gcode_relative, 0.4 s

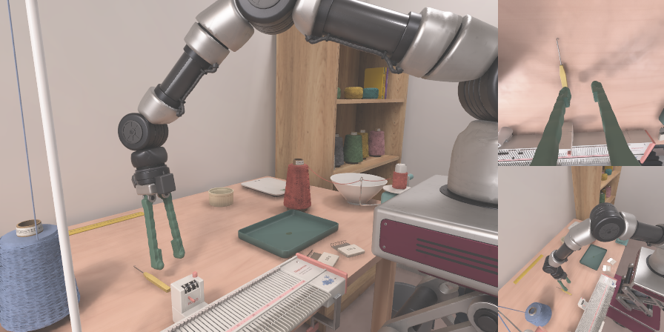R 520 330 46, -18 -4 -98, 19 -98 0, 40. Camera -28 629 361, 70 -68 -21, -70 -71 -1

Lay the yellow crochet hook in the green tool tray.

G91 G1 X-6.3 Y26.4 Z-12.2 A-0.6 B1.6 C-5.6 S39.5
